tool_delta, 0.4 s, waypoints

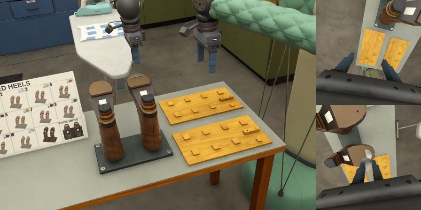R -124 540 1111, 1 100 0, -29 0 96, 21. L 129 485 933, 0 100 0, -29 0 96, 80. Base. Camera 886, -4 57 82, 100 7 0

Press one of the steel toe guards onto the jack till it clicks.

R658502500500501500490 L500500500 B500500500
